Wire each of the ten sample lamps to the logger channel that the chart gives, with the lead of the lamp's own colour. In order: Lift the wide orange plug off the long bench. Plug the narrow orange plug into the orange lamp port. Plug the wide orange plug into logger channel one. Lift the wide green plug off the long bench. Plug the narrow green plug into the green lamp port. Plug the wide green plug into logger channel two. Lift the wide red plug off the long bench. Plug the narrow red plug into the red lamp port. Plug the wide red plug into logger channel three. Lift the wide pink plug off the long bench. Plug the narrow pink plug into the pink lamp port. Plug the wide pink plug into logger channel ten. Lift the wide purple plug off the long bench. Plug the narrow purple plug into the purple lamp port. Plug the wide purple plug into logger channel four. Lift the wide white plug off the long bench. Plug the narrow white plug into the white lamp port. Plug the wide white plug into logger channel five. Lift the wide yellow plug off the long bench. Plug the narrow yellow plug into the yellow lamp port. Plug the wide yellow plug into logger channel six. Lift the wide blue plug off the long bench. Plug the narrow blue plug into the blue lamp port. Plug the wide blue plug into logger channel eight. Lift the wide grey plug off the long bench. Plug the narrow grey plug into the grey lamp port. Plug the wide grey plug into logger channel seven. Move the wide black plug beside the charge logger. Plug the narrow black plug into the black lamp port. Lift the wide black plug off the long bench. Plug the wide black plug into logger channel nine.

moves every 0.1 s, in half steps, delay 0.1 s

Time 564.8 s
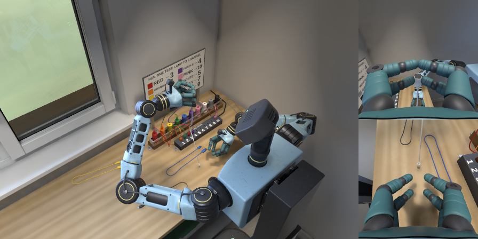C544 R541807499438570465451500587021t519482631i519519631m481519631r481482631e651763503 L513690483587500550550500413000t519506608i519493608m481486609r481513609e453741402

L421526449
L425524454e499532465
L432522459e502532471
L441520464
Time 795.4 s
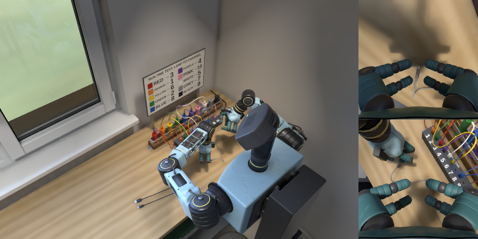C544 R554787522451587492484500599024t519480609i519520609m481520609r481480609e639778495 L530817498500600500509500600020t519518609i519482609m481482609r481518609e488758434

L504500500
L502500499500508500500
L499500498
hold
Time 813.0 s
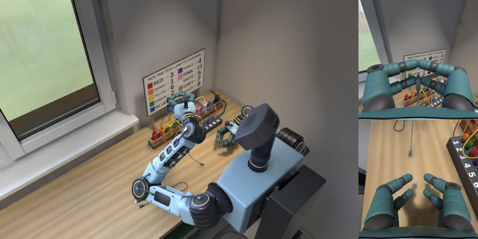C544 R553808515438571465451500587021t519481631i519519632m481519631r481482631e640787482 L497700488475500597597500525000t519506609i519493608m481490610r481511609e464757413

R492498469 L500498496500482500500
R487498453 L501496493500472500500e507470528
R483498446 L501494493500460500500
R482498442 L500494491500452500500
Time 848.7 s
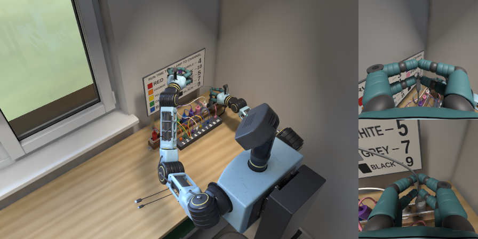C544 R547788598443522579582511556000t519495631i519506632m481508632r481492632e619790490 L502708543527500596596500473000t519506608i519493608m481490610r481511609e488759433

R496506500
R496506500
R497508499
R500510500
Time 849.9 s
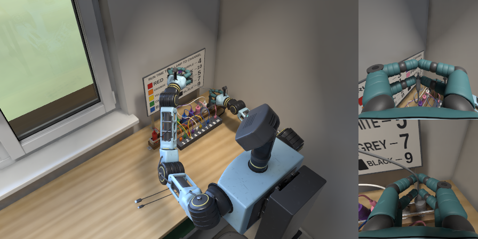C544 R547791598444521580582510556000t519495631i519506632m481508632r481492632e618790490 L502708542527500596596500473000t519506608i519493608m481490610r481511609e488759433

R499510498 Li500502499
R499502498
R501500497
R500498496
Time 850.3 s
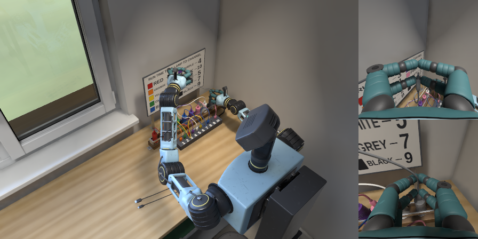C544 R547791598444521580582510556000t519495631i519506632m481508632r481492632e618790490 L502708542527500596596500473000t519506608i519493608m481490610r481511609e488759433

R500498496
R500498496
hold
hold
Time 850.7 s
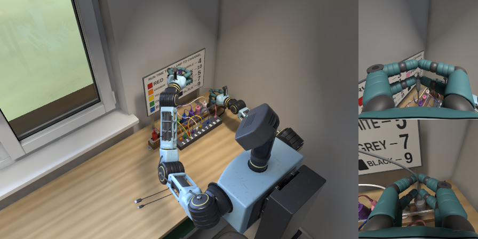C544 R547791598444522580582510556000t519495631i519506632m481508632r481492632e618791490 L502708543527500596596500473000t519506608i519493608m481490610r481511609e488759433

hold
Rt500507496i500487493m500487493r500513493
Rt500497499i500500497m500498497r500502497
Rt500491500i500508499m500506499r500494499
Rt500491500i500509499m500507499r500493499
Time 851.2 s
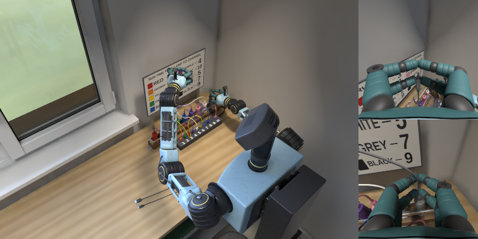C544 R547791598444522580582510556000t519494631i519506632m481508632r481492632e618791490 L502708543527500596596500473000t519506608i519493608m481490610r481511609e488759433

Rm500507500r500493500
Rm500504500r500496500
hold
hold
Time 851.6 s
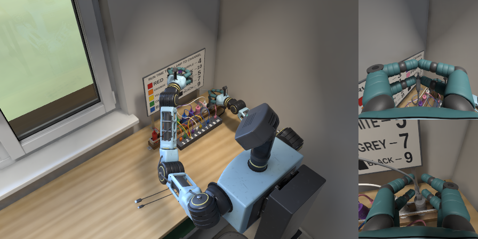C544 R547791598444522579582510556012t519485631i519514631m481515631r481485631e618791489 L502708543527500596596500473000t519506608i519493608m481490610r481511609e488759433

hold
hold
hold
R498496496
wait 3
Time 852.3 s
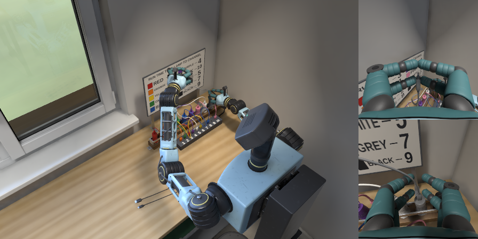C544 R547791598444522579582510556013t519485631i519515631m481516631r481484631e618791489 L502708543527500596596500473000t519506608i519493608m481490610r481511609e488759433

R503496492
R507492488
R517486474
R526478461 L502500495502500504500
R538470444 L506508490505502511500
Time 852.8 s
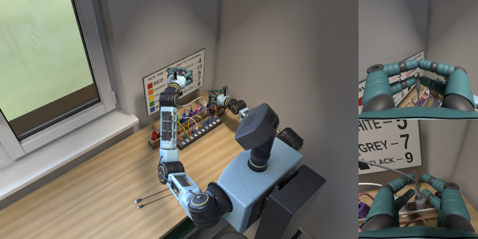C544 R548790597444522579582510556013t519485631i519515631m481516631r481484631e619791488 L502708543527500596596500473000t519506608i519493608m481490610r481511609e488759433

R548462429499496498500t500494500i500506500m500505500r500495500 L514522482510504526500
R555452410497490493500e587494463 L523546469519506549500
R557442396493480486500t500494500m500505500r500495500 L533568458525510572500i500501499
R554430381488468475500i500503500 L542588449531512589500
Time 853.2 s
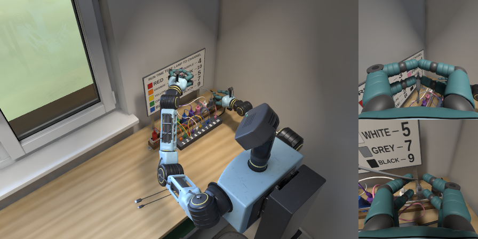C544 R555786587443523579582510557021t519481631i519518631m481518631r481482631e627793482 L504711541528499596595512472000t519506608i519493608m481490610r481511609e487762431

R548422369485458467500 L547598445535514598500
R534418362481450460500 L549604444537516602500i500502499
R516418360478448457500t500501500 L547608445535516603500
R478418364476452454500 L542610445535516603500
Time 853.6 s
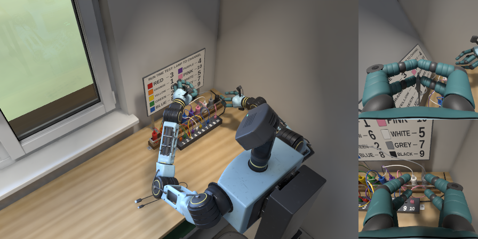C544 R563775568434537566572503570026t519478631i519521631m481521631r481479631e647784480 L510725533535497594575561474000t519506608i519493608m481490610r481511609e481772421

R446420373474458450500 L539610446534516601500
R430430394478466453500e505342619 L531596452530514587500
R436442415480476458500e487346608 L526580461525512572500
R447454434484484466500e460392588 L521566466520512561500
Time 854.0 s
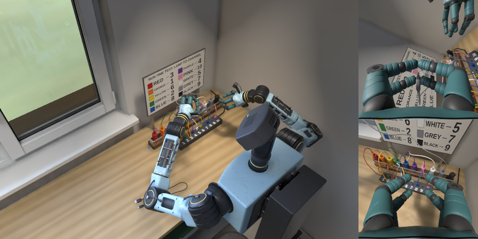C544 R556763548433561543553498585026t519479631i519521631m481521631r481479631e653766493 L517741525542500591531594486000t519506608i519493608m481490610r481511609e473775409

R448456441483486468500e408464581 L522564467519510559500
R429446430480482463500e339502590 L522576463524512570500
R404434410476474454500e290486595 L524592458529512584500
R386424395477470447500e279434585 L522602454533514593500
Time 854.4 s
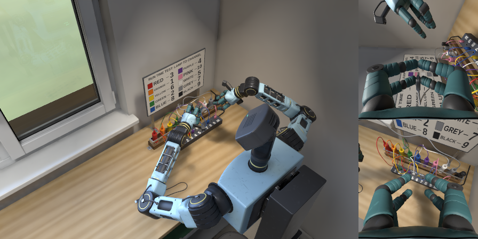C544 R548757538443576531545498589025t519479631i519521631m481521631r481479631e642755507 L521752520546504588497600497000t519506608i519493608m481490610r481511609e468774404

R384426391479470446500e300390559 L522602452533514593500
R399444404486478456500e349384532 L518582458528512578500
R417472422489484468500e392402511 L516558468520510557500
R434504445e436438501 L511532481512506534500
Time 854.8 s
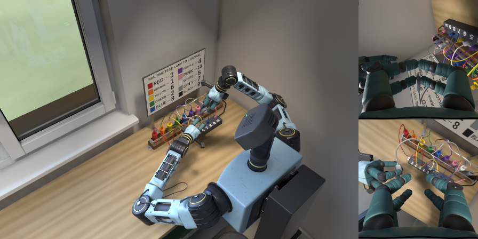C544 R530747522463592512531500595025t519479631i519521631m481521631r481479631e610743519 L524768514548511587451586516000t519506608i519493608m481490610r481511609e464772398

R444528462497496493500e464464499 L507516492
R452542474e479484499
R457544478e481496498
R465536481
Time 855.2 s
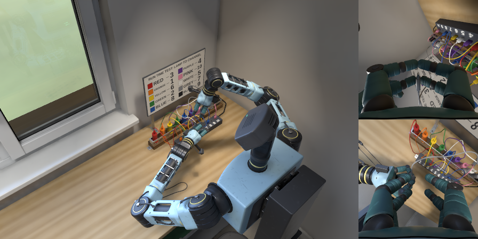C544 R520749515472596509527499596025t519479631i519521631m481521631r481479631e601735519 L525772512548514586439576522000t519506608i519493608m481490610r481511609e464772396

R475526485
R487514491 Li500501499
hold
hold
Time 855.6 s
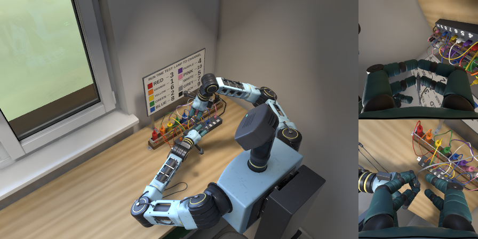C544 R515754512471595509527500596025t519479631i519521631m481521631r481479631e599735519 L525772512549514586439576522000t519506608i519493608m481490610r481511609e464772396

Li500502499
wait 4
R502500499 L504500498
hold
hold
hold
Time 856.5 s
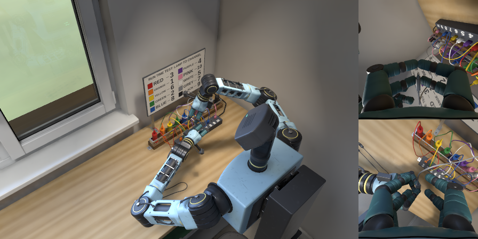C544 R515755512470595508527500596025t519479631i519521631m481521631r481479631e599735519 L525772512549514586439576522000t519506608i519493608m481490610r481511609e464772396

R501500497
R499504498
R495512498502500499500
R488522499502498499500
R484532499504498498500
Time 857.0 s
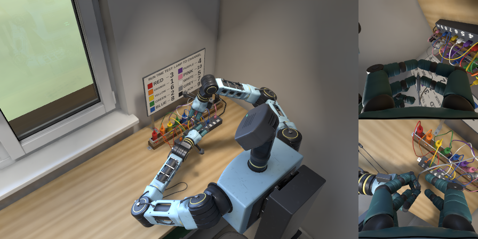C544 R515756513471595509527500596025t519479631i519521631m481521631r481479631e599736519 L525772512549514586439576522000t519506608i519493608m481490610r481511609e464772396

R484534499
R487532500
R491524500503500501500
R496516500 L502498499
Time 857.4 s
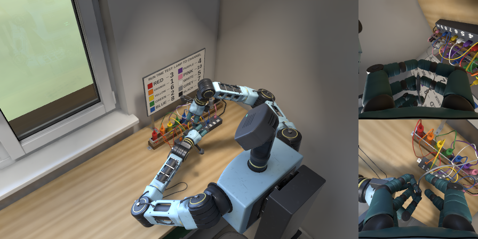C544 R512761513471595510526498596025t519479631i519521631m481521631r481479631e598738518 L525773512549514586439576522000t519506608i519493608m481490610r481511609e464772396

R497510499
Li500501499
hold
hold
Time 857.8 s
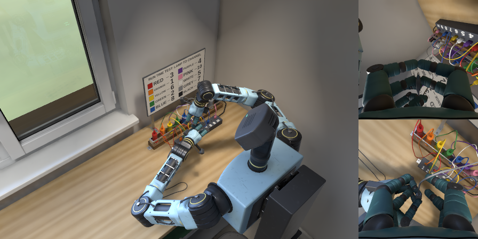C544 R511763513471595510526497596025t519479631i519521631m481521631r481479631e597739518 L525772512549514586439576522000t519506608i519493608m481490610r481511609e464772397

Li500502499
hold
hold
hold
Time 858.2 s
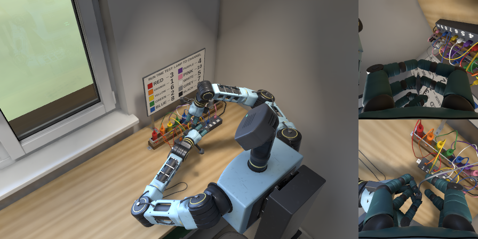C544 R511763513471595510526497596025t519479631i519521631m481521631r481479631e597739518 L525772512549514586439576522000t519506608i519493608m481490610r481511609e464772397

hold
hold
R504496498
Rt500505500i500495500m500495500r500505500
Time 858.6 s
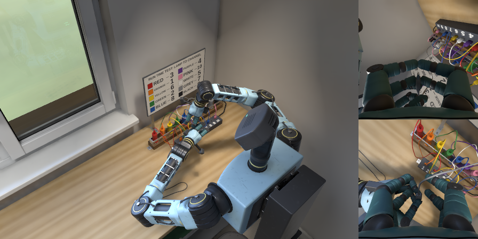C544 R511763513471595510526497596025t519479631i519521631m481521631r481479631e597739518 L525772512549514586439576522000t519506608i519493608m481490610r481511609e464772397

hold
Rt500505500
Rt500505500i500495500m500495500r500505500
Rt500505500i500495500m500496500r500504500
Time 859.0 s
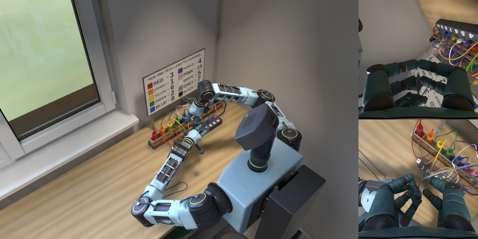C544 R512763513471595510526497596016t519484631i519517631m481517631r481483631e598739518 L525772512549514586439576522000t519506608i519493608m481490610r481511609e464772397

Rt500505500m500496500r500504500
R501498497t500505500i500495500m500495500r500505500
Rt500505500i500495500
Rt500505500i500495500m500496500r500504500
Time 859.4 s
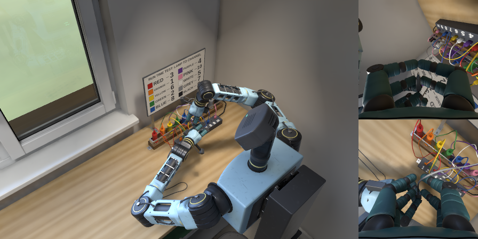C544 R512763513471595510526497596005t519490631i519512631m481512631r481488631e598739518 L525772512549514586439576522000t519506608i519493608m481490610r481511609e464772397

Rt500505500i500495500m500495500r500505500
Rt500505500i500495500
Rt500506500i500495500m500499500r500499500
Ri500494500m500500499r500499500
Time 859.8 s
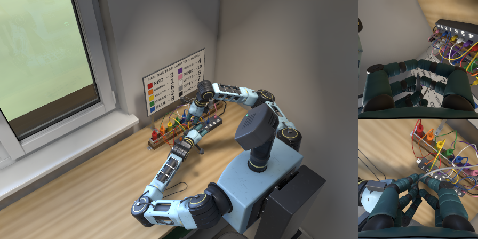C544 R512762513471595510526497596000t519495632i519508632m481509632r481491632e598739518 L525772512549514586439576522000t519506608i519493608m481490610r481511609e464772397

Ri500493499
Rt500505498i500494498m500496499r500504499 Li500501499
Rt500509496i500488494m500489497r500511496
Rt500513493i500482490m500484493r500516493
Rt500514492i500480488m500482491r500518491 Li500502499
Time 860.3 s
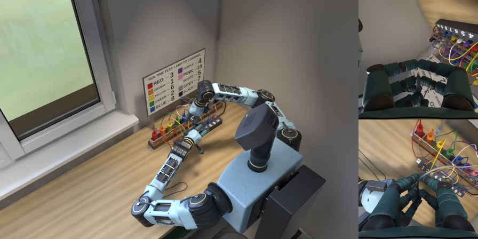C544 R512762513471595510526497596000t519496633i519508633m481508631r481491631e598739518 L525772512549514586439576522000t519506608i519493608m481490610r481511609e464772397

Ri500480489
hold
Rm500483492
hold
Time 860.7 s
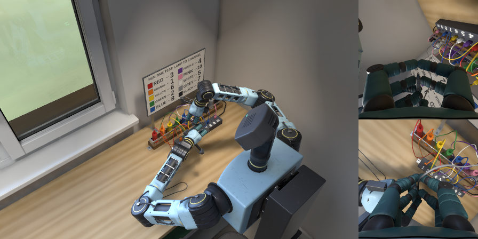C544 R512762513471595510526497596000t519497632i519508632m481507631r481491631e598739518 L525772512549514586439576522000t519506608i519493608m481490610r481511609e464772397

hold
Lt500502500i500499500m500501498r500498498
Lt500507500i500494500m500496499r500503499
Lt500511501i500490501m500493500r500507500
Lt500510501i500490501m500492500r500507500
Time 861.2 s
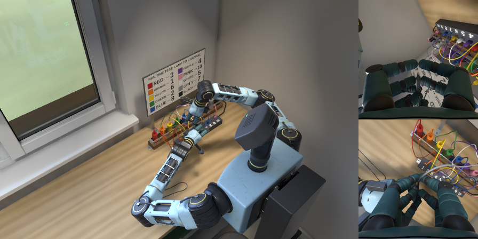C544 R512762513471595510526497596000t519497632i519508632m481507631r481491631e598739518 L525772512549514586439576522003t519510609i519490608m481488609r481512609e464772397

Lm500494500r500506500
Lr500503500
Lm500499500
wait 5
L500498496
L498498490
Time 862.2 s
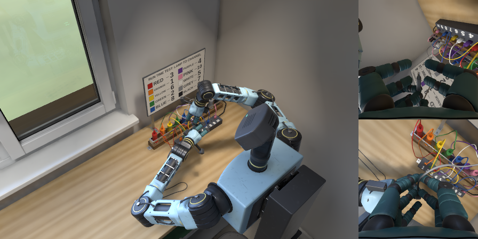C544 R512762513471595510526497596000t519497632i519508632m481507631r481491631e598739518 L525772512549514586439576522020t519518610i519482609m481482609r481518609e464772397

R500500500499498503500 L492496479
R497504512502500508500 L482494462
R490512529505502520500 L474490446
R477528559511506537500 L467488434
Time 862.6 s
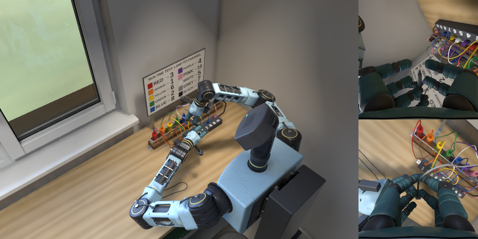C544 R511763514469594510526498597000t519497632i519508632m481507631r481491631e598739518 L523772509548514586439576522020t519518610i519482609m481482609r481518609e463772394

R466540587514510553500 L466488432
R464550612519516564500 L471490443
R474550623520520566500e584556491 L479492455498500501500
R504538626520532557500e583540489 L479500466498500510500
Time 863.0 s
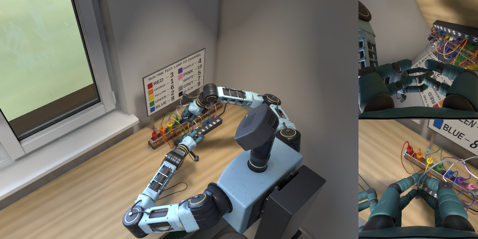C544 R505769528446582519532499595000t519497632i519508632m481507631r481491631e607745519 L518770499548514586439576522020t519518610i519482609m481482609r481518609e458768384

R541522624519544544500 L473510466496498524500
R574506620516556530500 L454524455492498548500
R597500611516562524500 L436534440487500570500
R610506587519560526500 L416544425479504587500
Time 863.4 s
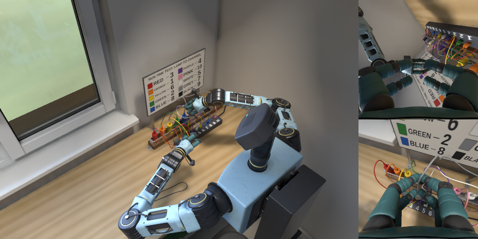C544 R511772548436566540553500585000t519497632i519508632m481507631r481491631e619751517 L512773494545523586428567519020t519518610i519482609m481482609r481518609e455763378

R614520559524552533500 L404548415474510594500
R608542526531540536500 L397548409468518597500
R591560501532526536500 L396548407463526595500
R563580488526514527500e563532459 L393546405458534593500
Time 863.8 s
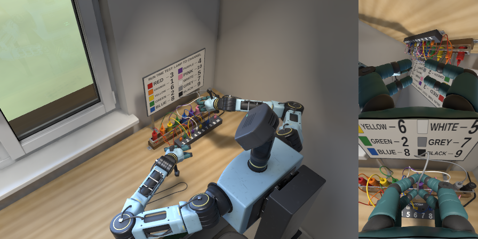C544 R528776558441548565574501567000t519497632i519508632m481507631r481491631e635752512 L497781481529552580405526518020t519518610i519482609m481482609r481518609e451749368

R536592487517506518500e534550464 L393544405452542587500
R515594490e510560471 L392542403447550580500
R506586495e499560474 L392540403443556571500
R505564496e496550478 L395540404439564562500
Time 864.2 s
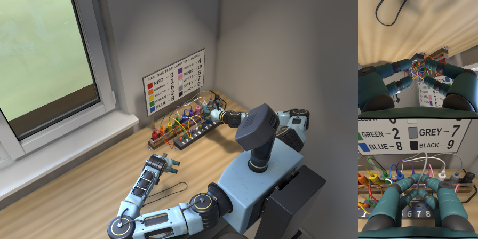C544 R534789557440536571577502564000t519497632i519508632m481507631r481491631e642758506 L480789466513579560408487537020t519518610i519482609m481482609r481518609e451741360

R503544496500502500500e499536483 L395538404436570552500
Re498522490 L396540406434576542500
R502510499 L398542411434576533500
L412552422441570521500
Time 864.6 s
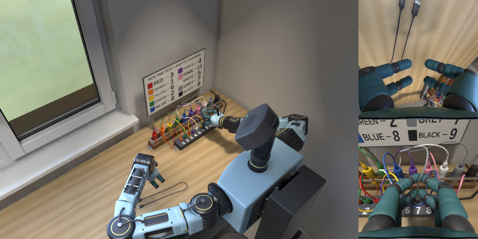C544 R535796557440536572577502563000t519497632i519508632m481507631r481491631e642764503 L463796451504596528434482573020t519518610i519482609m481482609r481518609e451738359

L431562438451558512500
L456578459468538506500
L475586476480522505500
L490578489
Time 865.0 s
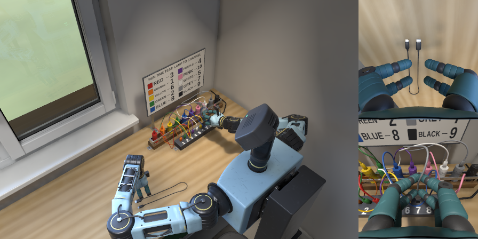C544 R535797557440536572577502563000t519497632i519508632m481507631r481491631e642765503 L452806442501600503459498591020t519518610i519482609m481482609r481518609e450739364

L497558495
L501534497
hold
hold
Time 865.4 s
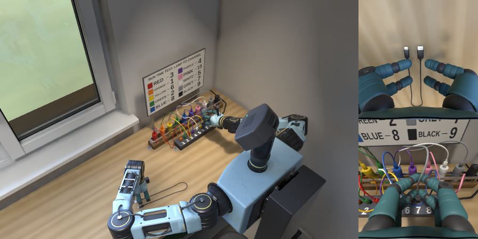C544 R535796557440536572577502563000t519497632i519508632m481507631r481491631e642765503 L451815441500600500462500593020t519518610i519482609m481482609r481518609e450742366

hold
hold
R501502497500504500500
R502508495499510498500e488524493
R499516494498516496500e479538488
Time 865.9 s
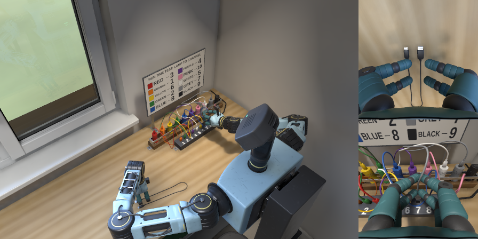C544 R535797557441536572578502563000t519497632i519508632m481507631r481491631e642765503 L451816441500600500462500592020t519518610i519482609m481482609r481518609e450742366

R499520494498520496500t500511495i500483492m500487494r500515494e473546484
R500520496498516496500t500508497i500488495m500492496r500510496e475542485
R499514498e482534486
R499510498t500509496i500487494m500490495e490526487
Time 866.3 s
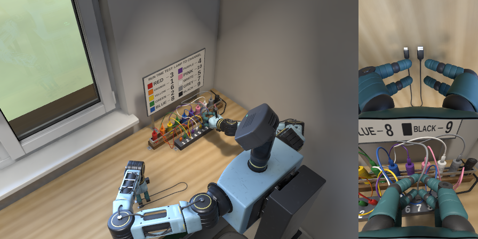C544 R534800556448538577583501555000t519497632i519508632m481507631r481491632e638771501 L451816441500600500462500592020t519518610i519482609m481482609r481518609e450742366

R500508500t500510495i500485493m500489495r500512495e492522488
R500508500t500511495i500484492m500487494r500513494e494520487
R501508502t500511494i500483491m500486493r500514493e494518487
R501506502t500512494i500481491m500485493r500516493e494518487
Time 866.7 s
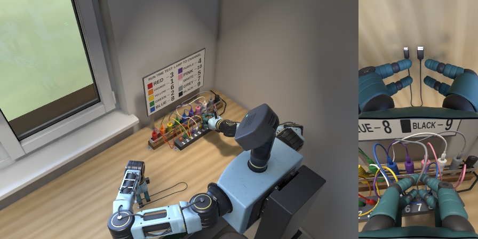C544 R534801556449538577584501555000t519497632i519508632m481508631r481491631e637775499 L451816441500600500462500592020t519518610i519482609m481482609r481518609e450742366

R501506502t500513493i500480490m500484492r500517492e494518487
R500508500t500509496i500485494m500489495r500512495e493520486
R500510500t500508496i500487494m500490495r500510495e493520486
R500512500t500509496i500485494m500489495r500511495e492520484
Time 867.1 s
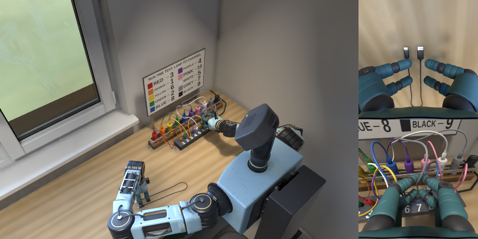C544 R534802557449538577584501555000t519497632i519508633m481508631r481492631e637777497 L451815441500600500462500592020t519518610i519482609m481482609r481518609e450742366

R501516502t500510495i500484492m500488494r500513494e492520484
R501520502t500511495i500483492m500486494r500514494e491522482
R503524501t500512494i500481491m500485493r500516493e491522482
R504528503i500480490m500484493r500517492e493524481
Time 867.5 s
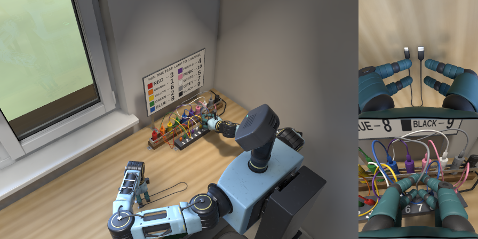C544 R534803557449537577584501555000t519497632i519508633m481507631r481491631e636780495 L451815440500600500462500592020t519518610i519482609m481482609r481518609e450742366

R504532505t500513493m500484492r500518491e493522481
R505532506
hold
R503500501t500512494i500481490m500489494r500514493
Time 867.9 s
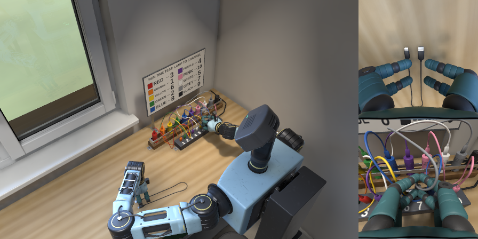C544 R534807557449538577584501555000t519497632i519508633m481503629r481493631e635783492 L451816441500600500462500592020t519518610i519482609m481482609r481518609e450743366

R505486496t500513493i500480489m500488493r500516492e498506492
R504482494e497510488
R503484496e494512487
hold
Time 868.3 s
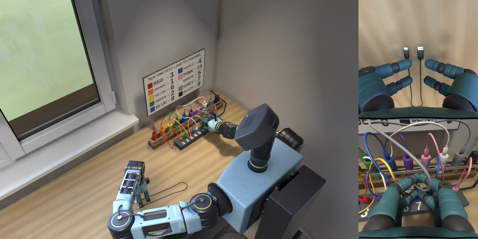C544 R534806557449538577584501555000t519498632i519508632m481504629r481493631e635784491 L451815441500600500462500592020t519518610i519482609m481482609r481518609e450742366

R502494499
hold
hold
hold
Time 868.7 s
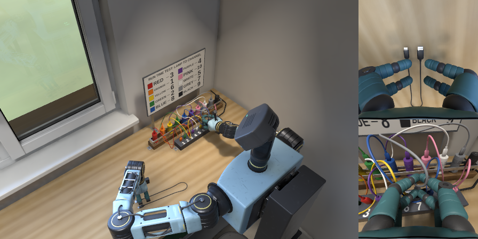C544 R534805557449538577584501555000t519498632i519508632m481504629r481493631e635785490 L451816441500600500462500592020t519518610i519482609m481482609r481518609e450742366

hold
hold
hold
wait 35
Re490516485
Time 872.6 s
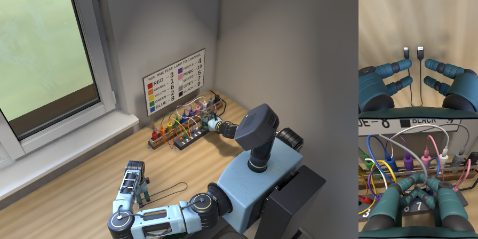C544 R534805557449538577584501555000t519498632i519508632m481504629r481493631e635785490 L451816441500600500462500592020t519518610i519482609m481482609r481518609e450742366

Re479536461
Re469554439
Re458560425
Re451560419
